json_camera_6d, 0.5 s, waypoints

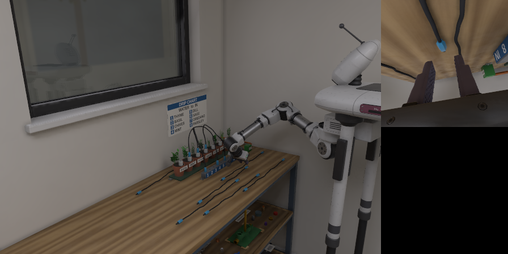R 318 208 1892, 44 50 74, -80 -16 58, 29. Base. Camera 1660, -3 -96 -28
{"arm": {"position": [0.318, 0.208, 1.892], "rotation": [-0.408, 0.850, -0.334, -0.799, -0.155, 0.581], "gripper": 0.029}, "base": [0.000, 0.000, 0.000]}

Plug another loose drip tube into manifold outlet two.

{"arm": {"position": [0.337, 0.242, 1.920], "rotation": [-0.406, 0.848, -0.340, -0.802, -0.152, 0.578], "gripper": 0.029}, "base": [0.000, 0.000, 0.000]}
